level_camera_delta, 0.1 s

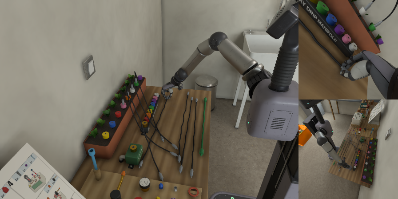R 76 795 1208, 1 100 2, -96 0 28, 10, tips 13 25 105, 21 46 106, 5 50 106, -8 34 56. Base. Camera 808, -3 56 83, 100 5 0

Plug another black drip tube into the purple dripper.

R501502500500500499490t502519494i498494496m499491496r500500497 B500500500
